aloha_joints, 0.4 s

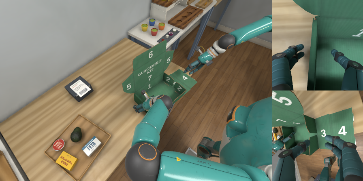R joints 96 92 -84 130 -94 39 -8, 460 -188 946, 37 45 -81, -21 -81 -55, 40, tips 0 -29 146, 12 28 147, -12 28 147. L joints 105 58 -103 113 -134 56 1, 558 129 854, 57 -8 -82, -15 -99 -1, 74, tips 0 46 146, 12 -45 147, -12 -45 147. Torso joints 443. Base. Camera 327 433 1564, 37 -41 -83, -75 -66 -1
[1.841, 1.008, -1.796, 1.981, -2.331, 0.975, 0.010, 0.59, 0.000, 0.046, 0.146, 0.012, -0.045, 0.147, -0.012, -0.045, 0.147, 1.670, 1.608, -1.463, 2.265, -1.646, 0.681, -0.141, 0.31, 0.000, -0.029, 0.146, 0.012, 0.028, 0.147, -0.012, 0.028, 0.147, 0.443, 0.000, 0.000, 0.000]

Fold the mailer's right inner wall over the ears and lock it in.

[1.867, 0.985, -1.801, 1.948, -2.220, 0.980, -0.057, 0.59, 0.000, 0.046, 0.146, 0.012, -0.045, 0.146, -0.012, -0.046, 0.147, 1.465, 1.781, -1.458, 2.234, -1.044, 0.420, -0.767, 0.31, 0.000, -0.029, 0.146, 0.012, 0.028, 0.147, -0.012, 0.028, 0.147, 0.443, 0.000, 0.000, 0.000]
